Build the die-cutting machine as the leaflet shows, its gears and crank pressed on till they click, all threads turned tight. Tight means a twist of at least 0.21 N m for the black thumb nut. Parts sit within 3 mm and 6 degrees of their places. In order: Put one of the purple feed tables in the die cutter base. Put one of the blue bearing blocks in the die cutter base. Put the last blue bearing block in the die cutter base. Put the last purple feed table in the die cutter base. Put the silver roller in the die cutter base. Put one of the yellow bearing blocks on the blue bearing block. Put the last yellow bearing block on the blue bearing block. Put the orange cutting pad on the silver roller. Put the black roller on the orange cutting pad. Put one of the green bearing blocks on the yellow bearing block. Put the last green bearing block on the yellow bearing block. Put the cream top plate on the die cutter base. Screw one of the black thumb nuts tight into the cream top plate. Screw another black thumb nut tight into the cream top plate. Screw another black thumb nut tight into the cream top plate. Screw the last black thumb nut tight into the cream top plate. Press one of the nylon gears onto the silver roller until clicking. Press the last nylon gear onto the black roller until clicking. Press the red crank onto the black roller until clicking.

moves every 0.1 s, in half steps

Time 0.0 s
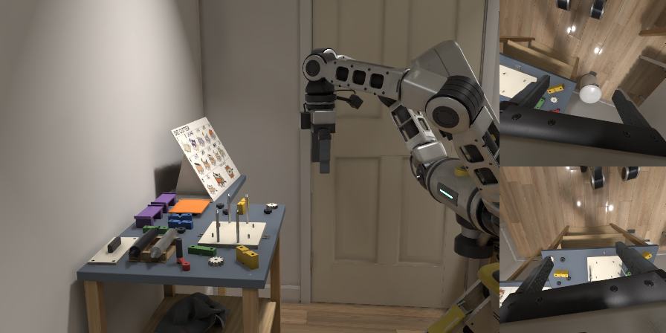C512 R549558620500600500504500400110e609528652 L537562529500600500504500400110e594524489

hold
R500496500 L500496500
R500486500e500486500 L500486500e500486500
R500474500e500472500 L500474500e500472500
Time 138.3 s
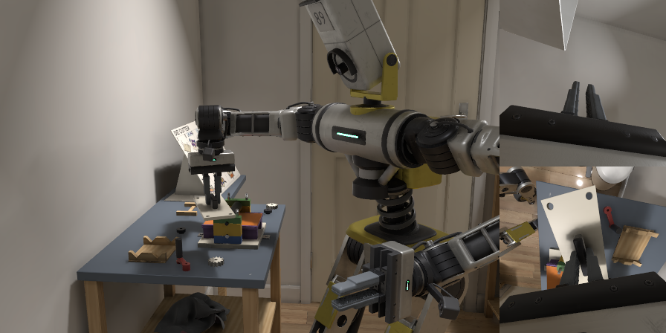C512 R472591562500600500403500475013e473549631 L527586422413500451500400500013e635545438

R500498503 B500500447
L497500500 B500500437
L499500502 B500500431
L499500502 B500500429
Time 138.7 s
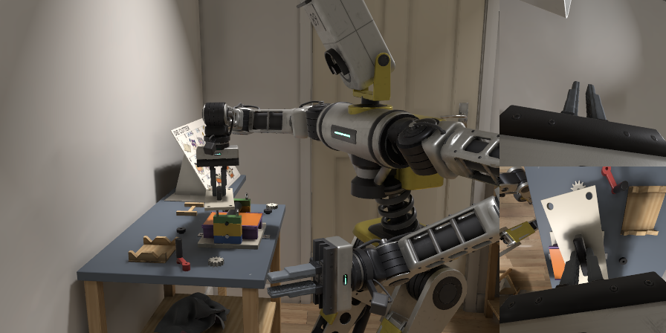C512 R476591582500600500400500494013e488549649 L502586434405500468500400500013e613545430

B500500432
R500498500 B500500440
B500500452
L501500498 B500500466
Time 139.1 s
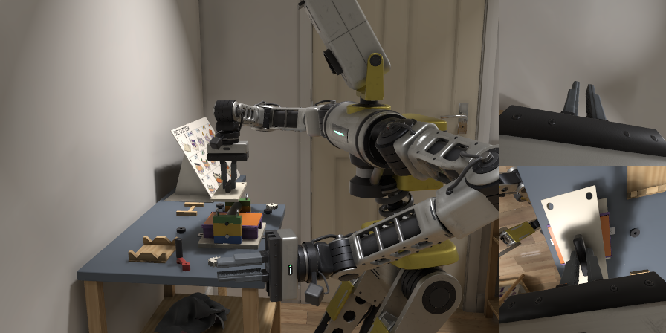C512 R481591599500600500401500511013e507549664 L483586449401500484500400500013e589545426

B500500482
R500498497 L503500497
hold
hold
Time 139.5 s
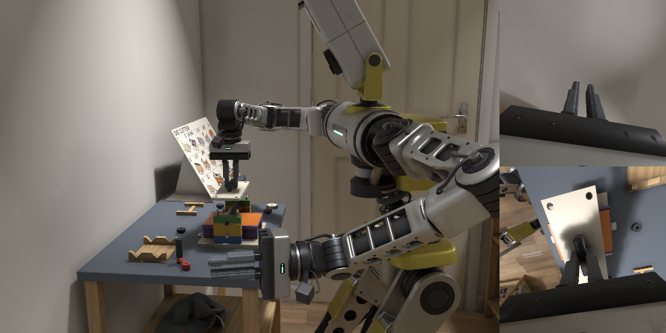C512 R482591600500600500401500513013e510549666 L481586450401500486500400500013e586545426

hold
R500500500
R502508501
R502518504
R503522505500502500500
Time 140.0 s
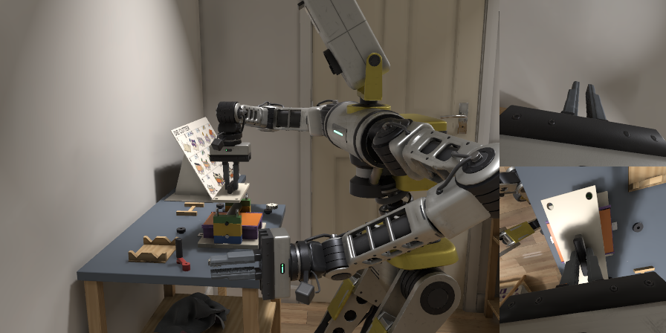C512 R482593601500600500401500513013e510550666 L481586450401500486500400500013e586545426

R502518504
R502510501
hold
hold
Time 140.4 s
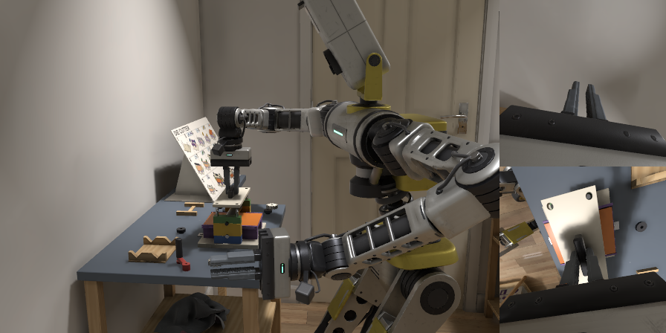C512 R483596601500600500401500514013e511551667 L481586450401500486500400500013e586545426

hold
R500508500
R500516500499500502500
R500514500
hold
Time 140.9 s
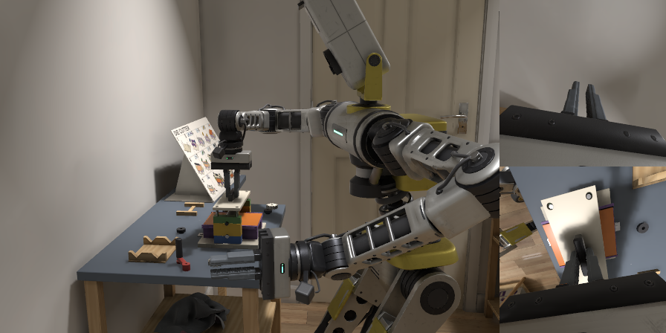C512 R482598601500600499401500513013e512552667 L481586450401500486500400500013e586545426

hold
hold
R502506501
R500512500
R499512502
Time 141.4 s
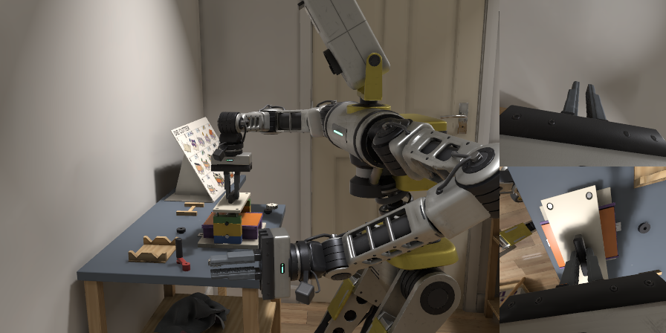C512 R483600601500600499401500514013e512552667 L481586450401500486500400500013e586545426

R497506503
R501502498
R505502494
R506502499
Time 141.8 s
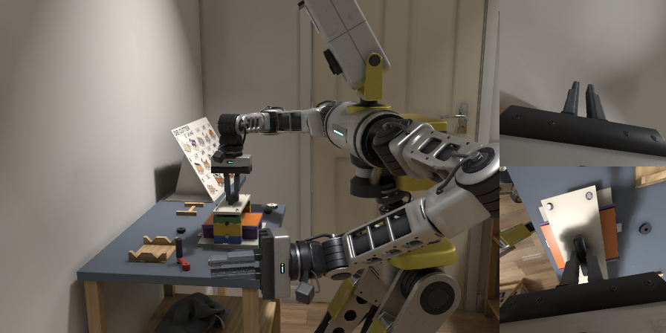C512 R483601601499600499401500513013e512553667 L481586450401500486500400500013e586545426

R505500504
R499498502
R495500496
R497504497
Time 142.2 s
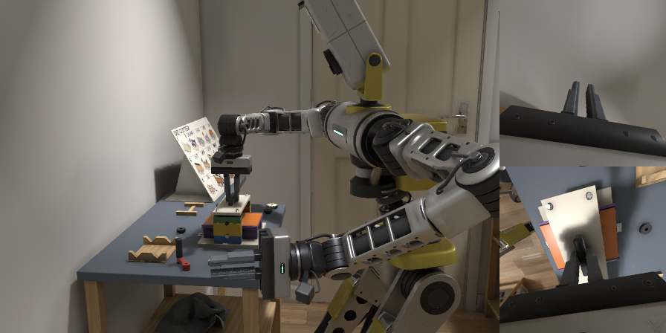C512 R482602601500600499401500513013e512553667 L481586450401500486500400500013e586545426

R502508501
R502506501
hold
hold
R500502500500500500537
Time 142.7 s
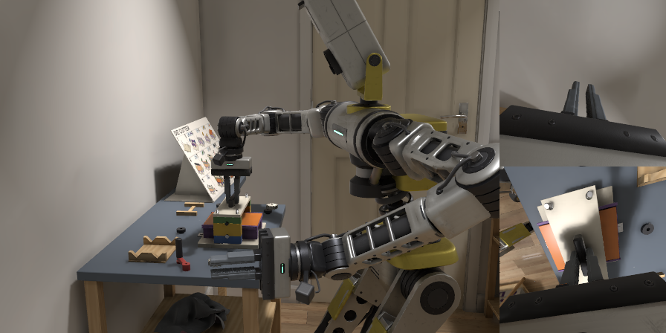C512 R483603601500600500401500514013e512554667 L481586450401500486500400500013e586545426

hold
hold
hold
R500488500
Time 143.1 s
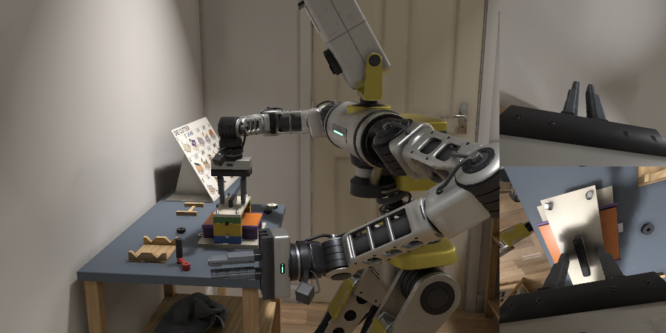C512 R483603601500600500401500514050e512554667 L481586450401500486500400500013e586545426

R502466504500498500500
R511456522500492500500
R523464550500482500500
R534484575500472500500
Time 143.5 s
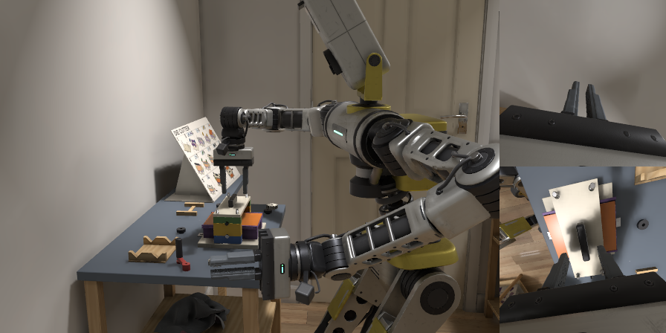C512 R485596606500600500400500507050e517551671 L481586450401500486500400500013e586545426

R540508587500468500500
R541522588500466500500
R541526588500466500500
R543528590501466498500
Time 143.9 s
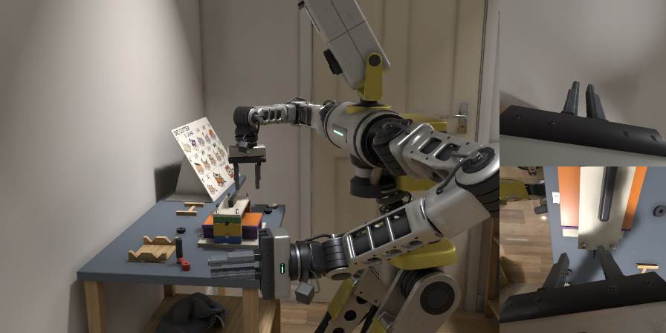C512 R494599625499600499402499483050e540547682 L481586450401500486500400500013e586545426

R542528591501468498500
R542526591500468500500
R541526588500466500500e601472500
R538536583502468501500e583480493
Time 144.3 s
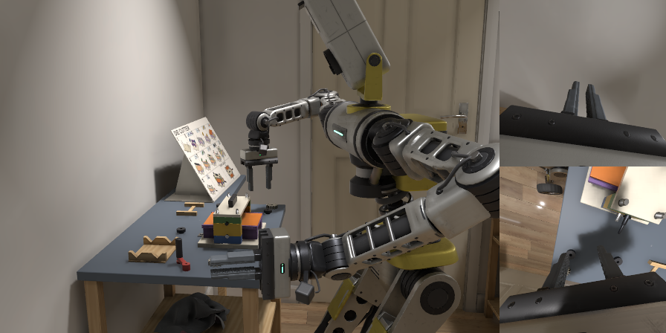C512 R503605644500600499409500459050e563540684 L481586450401500486500400500013e586545426

R531552572502472501500e559484491
R523558550501480498500
R512552526501490498500
R504536508
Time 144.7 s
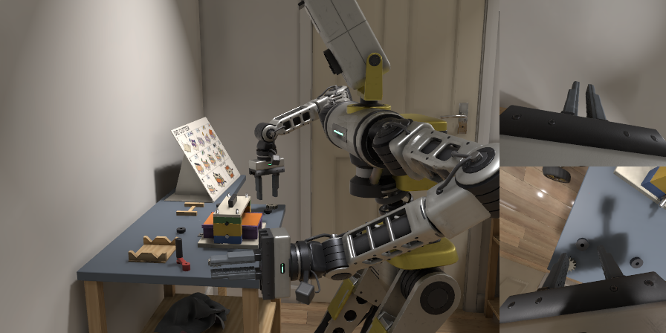C512 R508616655500600500416500446050e571537683 L481586450401500486500400500013e586545426

R502516501
R500504500
hold
hold
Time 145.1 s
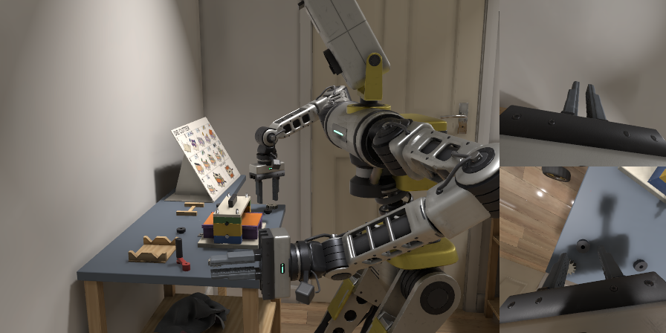C512 R509618656500600500416500446050e570537683 L481586450401500486500400500013e586545426

R500514500
R501530498
R500536497
R498534499
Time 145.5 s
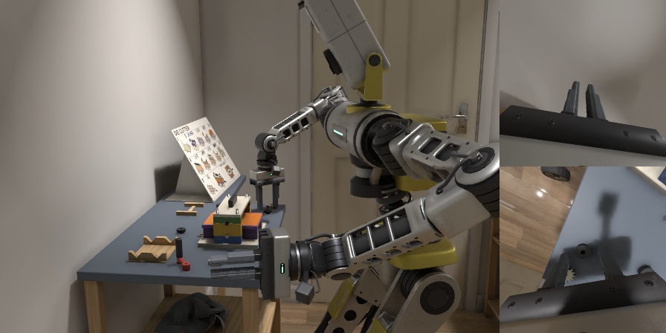C512 R509624655500600500416500446050e568538683 L481586450401500486500400500013e586545426

R500528500
R500520500
R500510500
hold
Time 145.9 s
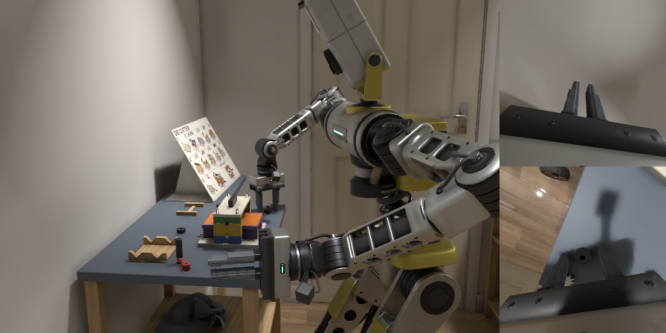C512 R508628655500600500416500446050e565539683 L481586450401500486500400500013e586545426

hold
R500500500500500500460
R500500500500500500460
R500500500500500500460
R500500500500500500490
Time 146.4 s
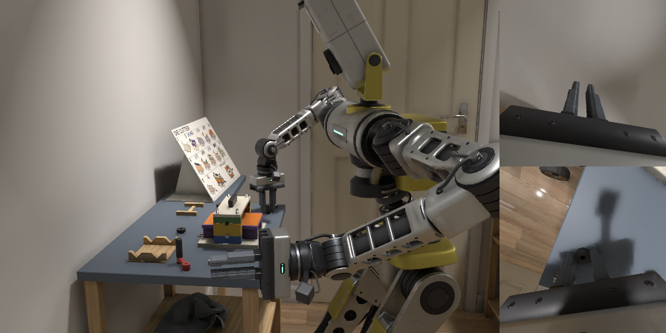C512 R508628655500600500416500446025e565539683 L481586450401500486500400500013e586545426

R500496500500500500490
R500478500500500500490
R500454497500498500500
R496428492500492500500e528496497
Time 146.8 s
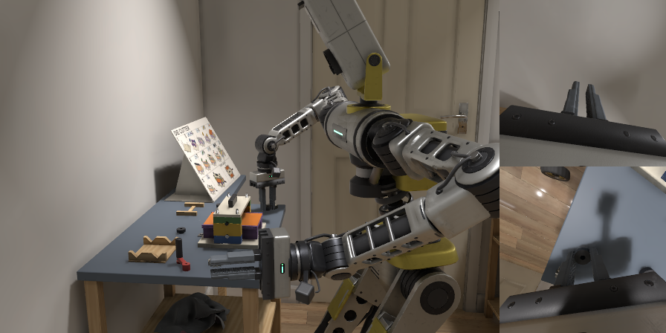C512 R509623655500600500416500446025e568538683 L481586450401500486500400500013e586545426

R493412486500484500500e525502497
R487408471500466500500e507508501
R480414455498448499500
R473434439498432499500
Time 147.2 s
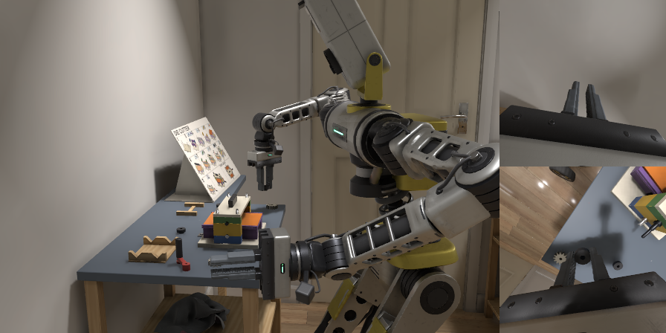C512 R506604649500600500431500428025e569539683 L481586450401500486500400500013e585545426

R466454431500422500500
R464474427500416500500
R466488425500414500500
R467500427500416500500
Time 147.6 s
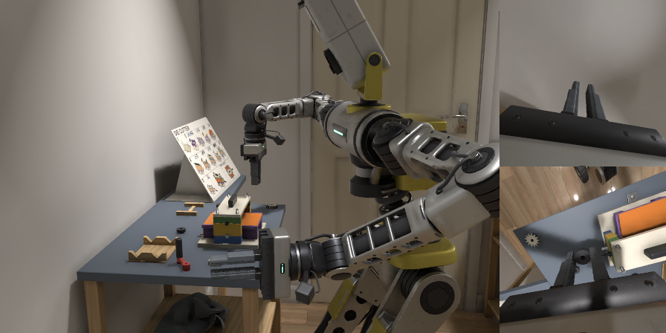C512 R499597634500600500484500401025e551543684 L481586450401500486500400500013e585545426

R467504429500418500500
R473504439500432500500
R480504455500450500500
R491504477500472500500
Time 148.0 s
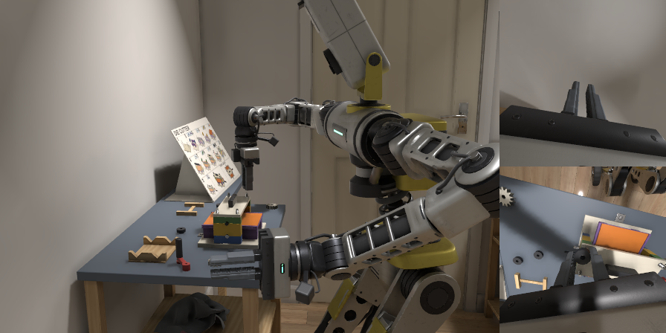C512 R493598622500600500534500406025e534548680 L481586450401500486500400500013e585545426

R496502492
hold
hold
R502500501500478500500
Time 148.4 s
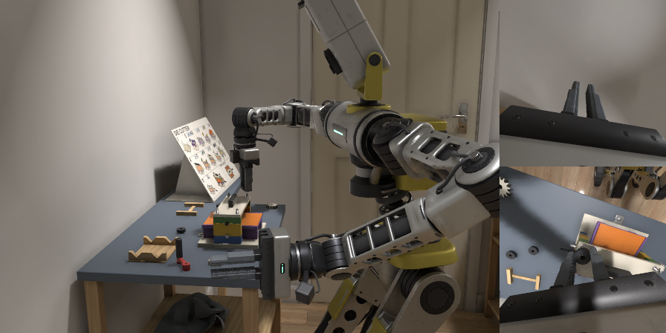C512 R492598621500600500538500408025e533548680 L481586450401500486500400500013e585545426

R503500503500454500500
R503502503500444500500
R503506503500448500500
R502514501500466500500
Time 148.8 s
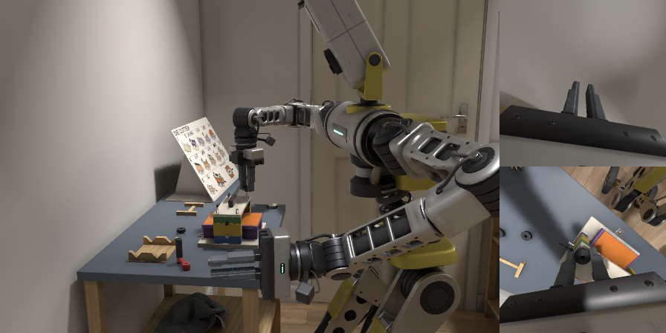C512 R493599621500600500569500427025e534548680 L481586450401500486500400500013e585545426

R500518500500496500500
R500514500500548500500
R501512498500596500500
R501512498498618499500
